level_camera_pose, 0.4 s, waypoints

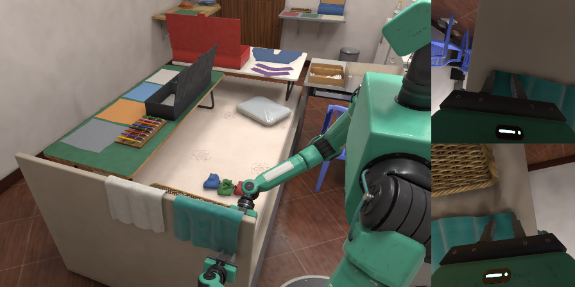R 77 969 754, -33 43 -84, 93 0 -36, 35. L 48 989 695, 32 42 85, -94 0 35, 35. Base. Camera 1150, 0 57 82, 100 0 0
R519742439467543416593500464035 L512747424532542585406500535035 B500500500

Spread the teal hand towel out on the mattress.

R519742438467543416593500464032 L512747425532542585407500536032
